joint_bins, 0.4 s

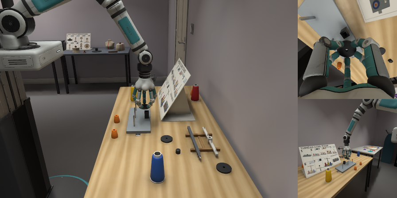R joints -6 56 94 -1 31 94, 602 53 116, -2 -1 -100, 4 -100 1, 42, tips 0 -29 145, 28 -10 146, 17 22 145, -18 25 145, -30 -10 146. Torso joints 850. Base. Camera 593 -1009 589, 3 92 -39, 100 -4 -2

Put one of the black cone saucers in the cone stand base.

94 109 149 129 122 156 44 128 128 128 128 128 128 128 128 128 128 128 128 128 128 128 128 128 128 128
